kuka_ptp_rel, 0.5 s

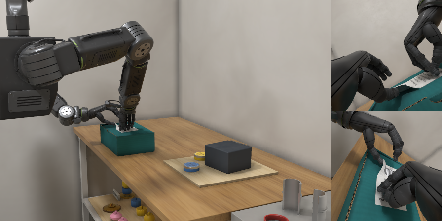R joints 105 -8 -136 87 16 -4 111, 461 179 90, -3 17 -98, 40 90 15, 0, tips 12 40 99, 22 41 105, 3 38 103, -11 43 102, -24 44 92. L joints 46 79 -97 121 105 51 -31, 465 264 111, 74 -32 -59, -61 4 -79, 26, tips 14 -19 105, 17 -57 106, 3 -58 106, -10 -58 102, -23 -60 92. Torso joints 746. Base. Camera -186 -1322 464, 48 86 -18, 87 -49 -1

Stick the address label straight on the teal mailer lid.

R: PTP_REL {A1 0.04, A2 -0.24, A3 -0.07, A4 -0.14, A5 0.11, A6 0.01, A7 0.08}
R: GRIP(0.2)
L: PTP_REL {A1 -0.29, A2 1.84, A3 0.14, A4 -1.20, A5 -2.73, A6 -0.66, A7 3.88}
L: GRIP(23.9)
L: SET_thumb({thumb_x -2.4, thumb_y -1.1, thumb_z 0.0})
